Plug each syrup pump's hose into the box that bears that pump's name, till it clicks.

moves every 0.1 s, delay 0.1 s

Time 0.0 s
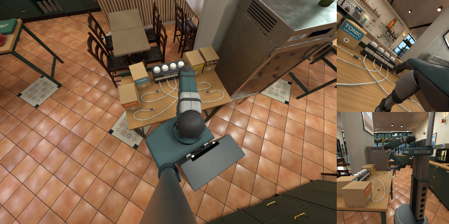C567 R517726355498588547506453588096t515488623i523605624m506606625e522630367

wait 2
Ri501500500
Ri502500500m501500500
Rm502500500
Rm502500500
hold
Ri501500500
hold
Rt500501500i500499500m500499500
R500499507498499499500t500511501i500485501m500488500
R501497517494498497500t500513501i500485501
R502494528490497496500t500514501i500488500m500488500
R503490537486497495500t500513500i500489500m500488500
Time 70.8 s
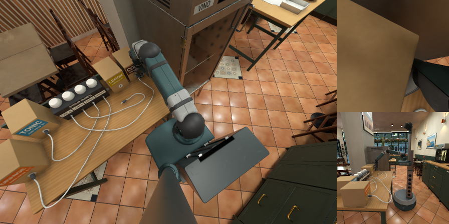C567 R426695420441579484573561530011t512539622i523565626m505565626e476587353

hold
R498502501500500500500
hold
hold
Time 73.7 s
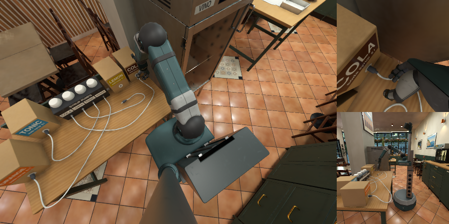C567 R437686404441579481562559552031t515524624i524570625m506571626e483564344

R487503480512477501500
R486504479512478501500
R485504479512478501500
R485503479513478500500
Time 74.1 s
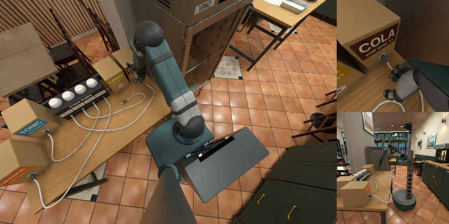C567 R432688394447581476538548579031t515524624i523570625m506570626e480561340

R486503479513479500500
R486504478513479500500
R486504478514479499500
R486503478514479499500
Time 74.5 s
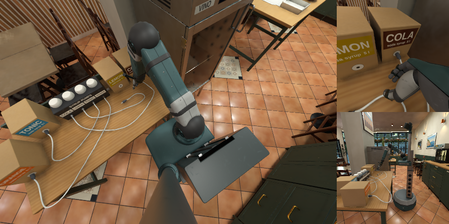C567 R426690385455586476509531595031t515524624i524570625m506570626e477560337

R486503477514480499500
R486504478515481499500
R487504479514482499500
R489503482512484499500
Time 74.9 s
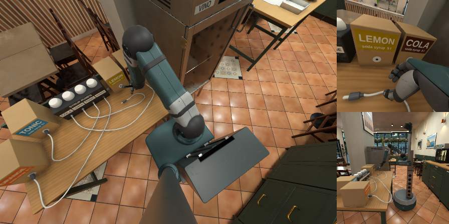C567 R421692376462591483479509597031t515524624i523570625m506570626e472561334

R490502485511487499500
R492501488508490500500
R495501491506493500500
R497501495
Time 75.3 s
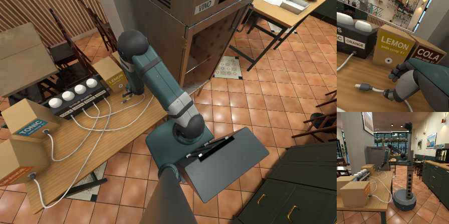C567 R417693370466594492460494591031t515524624i523570625m506570626e469562332

hold
hold
R500500499
hold
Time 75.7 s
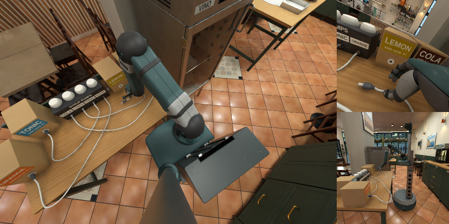C567 R417693369466594493457491590031t515524624i523570625m506570626e468563331

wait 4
R501500501
hold
hold
hold
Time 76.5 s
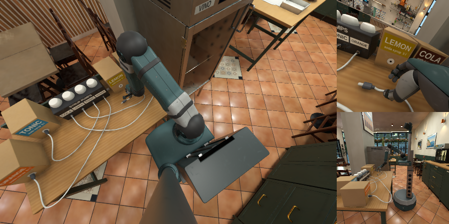C567 R417693369466594493457491590031t515524624i523570625m506570626e468563331

R494504497500497499500
R486508493500495498500
R481511490501493497500
R479512489501492497500
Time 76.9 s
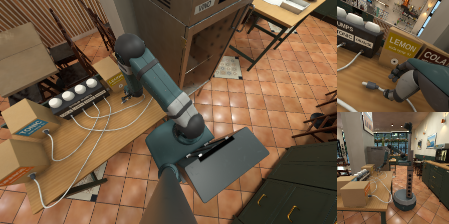C567 R413695367469595492453492588031t515524624i523570625m506570626e466564331

R481513490501493497500
R485513492500495498500
R491513494500497499500
R495513497
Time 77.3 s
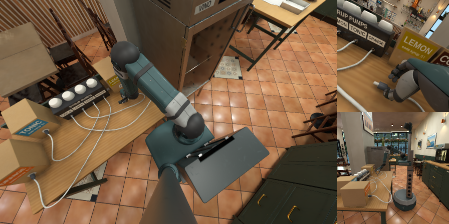C567 R406701363474596490444493583031t515524624i523570625m506570626e461569329

R498511499
R500509499
R500505500
hold
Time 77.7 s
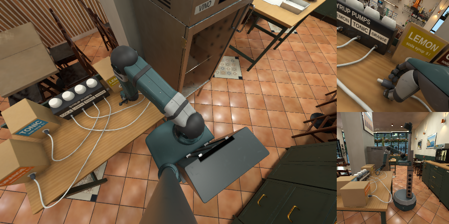C567 R405706362474596490444493582031t515524624i523570625m506570626e459574330

hold
Rt500504500i500496500m500494499
hold
Rt500504500i500496500m500495500
Rt500504500i500496500m500496500
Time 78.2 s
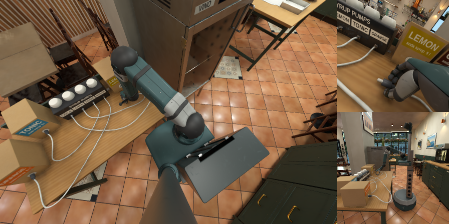C567 R405706362474596490444493583025t515527624i524567625m506566625e459574330

Ri500496500m500496500
Rt500503500i500496500m500495500
Rt500503500i500496500m500496500
Rt500499500i500496500m500496500
